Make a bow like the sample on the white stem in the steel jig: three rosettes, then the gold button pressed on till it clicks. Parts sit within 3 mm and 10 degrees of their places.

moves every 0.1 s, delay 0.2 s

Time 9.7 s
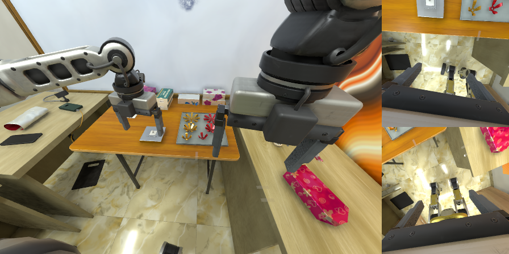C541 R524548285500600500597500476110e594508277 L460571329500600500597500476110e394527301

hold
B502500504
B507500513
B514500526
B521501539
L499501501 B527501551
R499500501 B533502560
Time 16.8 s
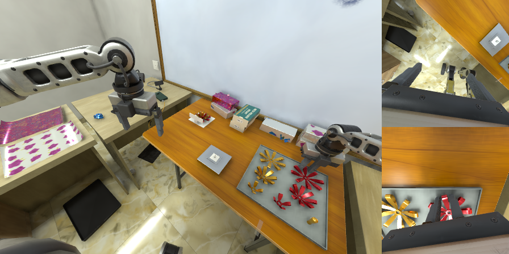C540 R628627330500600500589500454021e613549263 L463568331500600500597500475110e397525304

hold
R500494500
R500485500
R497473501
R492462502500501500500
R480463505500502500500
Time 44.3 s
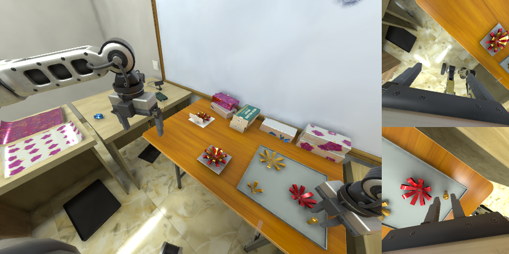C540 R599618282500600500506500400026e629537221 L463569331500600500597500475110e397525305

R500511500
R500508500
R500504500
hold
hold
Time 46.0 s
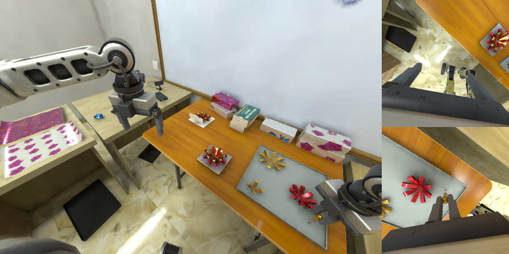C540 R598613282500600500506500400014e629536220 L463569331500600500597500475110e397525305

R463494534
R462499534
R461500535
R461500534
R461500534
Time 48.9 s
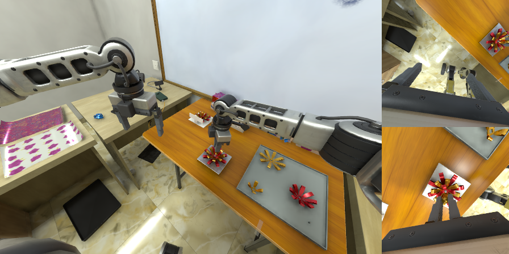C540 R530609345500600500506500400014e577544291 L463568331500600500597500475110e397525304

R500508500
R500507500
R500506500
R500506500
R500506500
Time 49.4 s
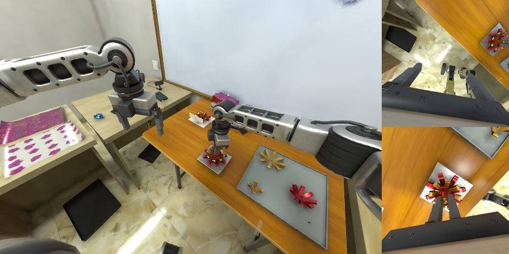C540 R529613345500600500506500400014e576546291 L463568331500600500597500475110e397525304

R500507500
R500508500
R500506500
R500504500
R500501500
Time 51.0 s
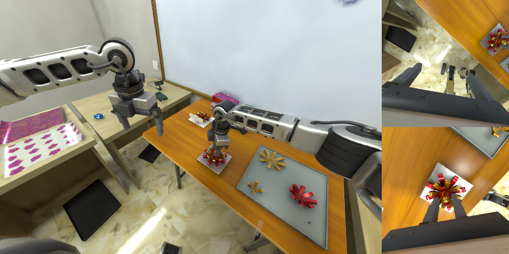C540 R529611345500600500506500400030e577545291 L463568331500600500597500475110e397525304

R502463493
R503465489
R502470489
R502476490
R501484493
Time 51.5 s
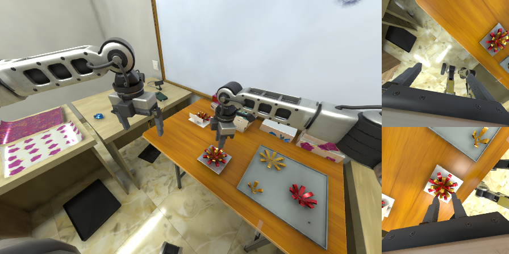C540 R530593341500600500506500400030e582536291 L463568331500600500597500475110e397525305

R501490496
R501495498
hold
R500500500
hold
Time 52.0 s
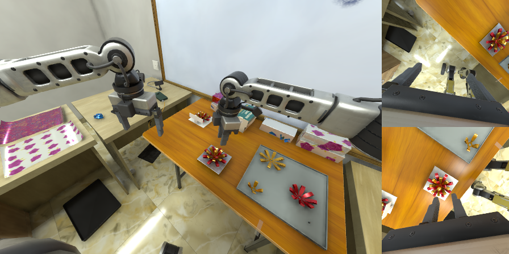C540 R531588339500600500506500400030e584534290 L463568331500600500597500475110e397525304

hold
hold
hold
hold
hold
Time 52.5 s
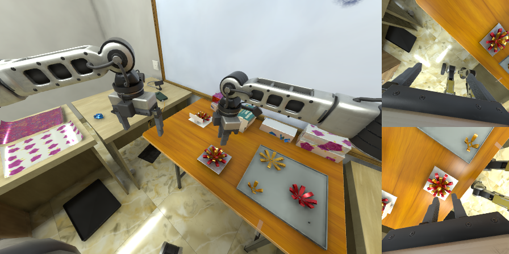C540 R531588339500600500506500400030e584534290 L463568331500600500597500475110e397525304

hold
hold
hold
hold
hold
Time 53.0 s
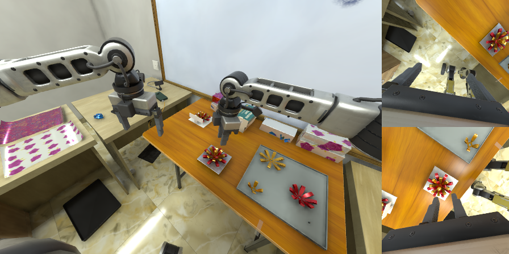C540 R531588339500600500506500400030e584534290 L463568331500600500597500475110e397525304

done
